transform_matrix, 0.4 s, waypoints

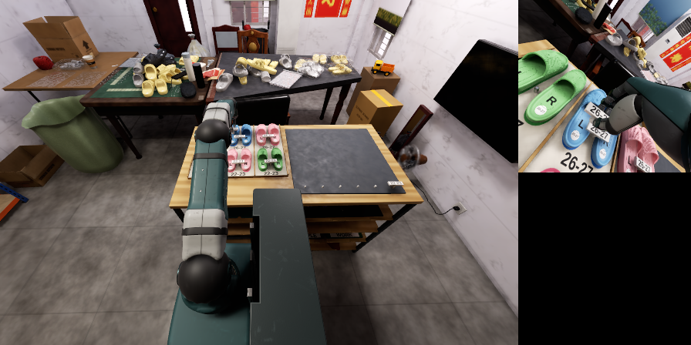R 94 -772 103, 0 0 -100, 3 -100 0, 15, tips 15 32 124, 21 61 126, 4 62 125. Base. Head -90 50. Camera -60 96 746, 0 -64 -77, -100 0 0
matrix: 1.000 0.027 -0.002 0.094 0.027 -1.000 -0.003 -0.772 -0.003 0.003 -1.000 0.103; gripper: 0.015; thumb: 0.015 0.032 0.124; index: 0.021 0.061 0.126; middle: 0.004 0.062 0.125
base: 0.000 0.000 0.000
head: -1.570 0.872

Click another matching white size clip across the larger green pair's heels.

matrix: 1.000 0.027 -0.002 0.094 0.027 -1.000 -0.003 -0.772 -0.002 0.003 -1.000 0.103; gripper: 0.000; thumb: 0.017 0.051 0.118; index: 0.021 0.049 0.122; middle: 0.004 0.055 0.122
base: 0.081 0.000 -0.005
